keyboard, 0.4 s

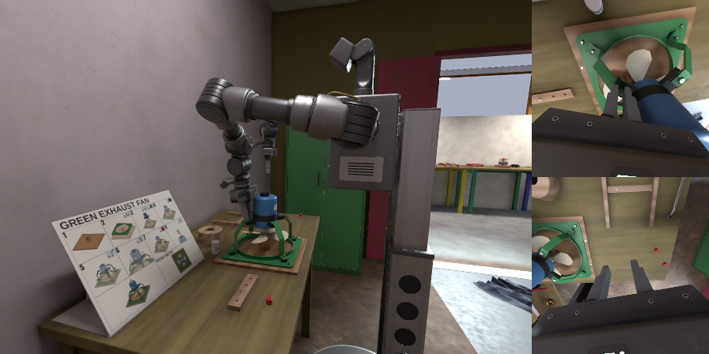R 12 157 1326, 0 100 0, 8 0 100, 36. L -71 298 972, 14 99 6, 58 -13 80, 9. Base. Camera 459, 0 14 99, 100 0 0

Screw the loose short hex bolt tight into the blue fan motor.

L> i5 e37 j2 x1
